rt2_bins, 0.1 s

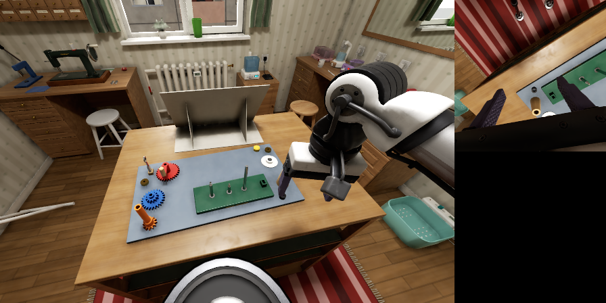R 456 -168 223, 0 0 -100, 12 99 0, 87. Base. Head 0 44. Camera 252 0 543, 72 0 -70, 0 -100 0

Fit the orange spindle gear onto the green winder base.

0 129 150 127 128 128 116 129 128 128 128 128 128
